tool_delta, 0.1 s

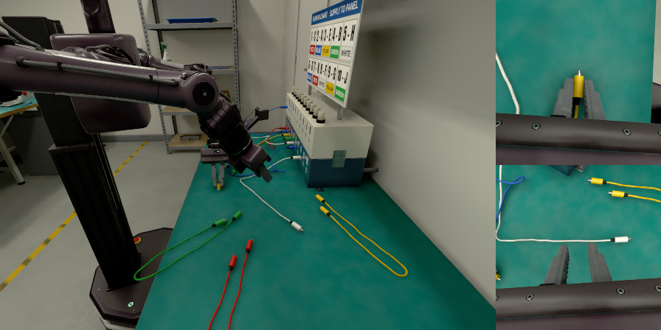R 33 310 541, 45 82 35, 61 1 -79, 24. L -110 432 701, 4 82 -57, -100 0 -7, 11. Base. Camera 449, -1 46 89, 100 2 0

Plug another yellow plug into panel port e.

R500500500 L503500496500500500489 B500500500
